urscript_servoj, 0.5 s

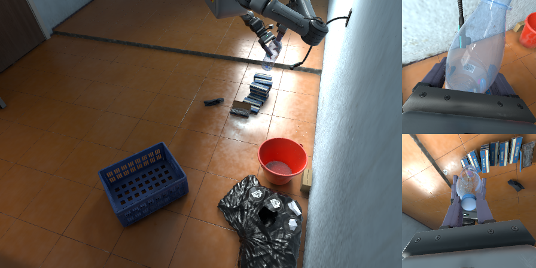R joints 61 44 -75 129 -76 -17 35, 332 -75 514, 2 37 -93, -74 -62 -27, 30. L joints 22 40 -79 115 0 -30 -154, 338 -38 397, 42 -69 -58, -89 -43 -14, 79. Torso joints 23. Base. Camera -508 -1488 1398, 14 66 -74, 96 -26 -5
servoj([1.0689, 0.7669, -1.3114, 2.2579, -1.3216, -0.2946, 0.6096]) # right
rq_move(174) # right
servoj([0.3753, 0.7039, -1.3866, 2.0094, -0.0013, -0.5212, -2.6958]) # left
rq_move(40) # left
set_torso([0.023])
set_base([0.000, 0.000, 0.0000])

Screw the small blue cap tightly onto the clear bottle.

servoj([1.0322, 0.7586, -1.2728, 2.2514, -1.3453, -0.3004, 1.2339]) # right
rq_move(255) # right
servoj([0.3753, 0.7026, -1.3852, 2.0086, -0.0029, -0.5219, -2.6902]) # left
rq_move(51) # left
set_base([0.000, 0.000, -0.0001])
